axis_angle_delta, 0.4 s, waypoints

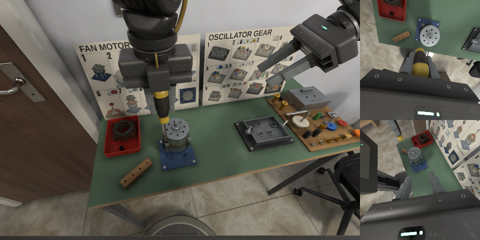R 426 -199 316, 0 70 -71, 100 0 0, 46. L 358 38 278, 0 0 -100, 17 -98 0, 29. Base. Head 0 50. Camera 126 0 509, 64 0 -77, 0 -100 0

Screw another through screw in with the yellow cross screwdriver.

right position: 0.1 0.0 0.0
left position: 0.0 0.0 -0.4; rotation: 0.00 0.00 -1.00 61.0; gripper: 0.0
base: 0.0 0.0 0.0
